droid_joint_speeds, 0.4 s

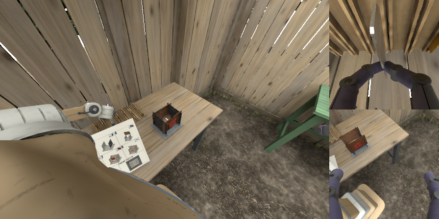R joints 120 50 -61 130 -83 19 -123, 362 -168 554, 49 47 -73, 62 -78 -8, 126, tips 0 -74 146, 0 74 147. L joints -26 61 2 96 -27 -61 38, 266 676 108, 22 63 -75, -96 28 -5, 0, tips 0 6 145, 0 -7 146. Torso joints 642. Base. Head 36 46. Camera 79 49 712, 56 41 -72, 59 -81 0

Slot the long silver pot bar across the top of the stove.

[0.00, 0.00, 0.00, 0.00, 0.00, 0.00, 0.00, 0.00, 0.000, 0.000, 0.000, 0.000, 0.000, 0.000, 0.07, 0.10, 0.41, 0.37, -0.73, 0.08, 0.03, 1.00, 0.000, 0.000, 0.000, 0.000, 0.000, 0.000, 0.000, 0.000, 0.000, 0.000, 0.00, 0.00]
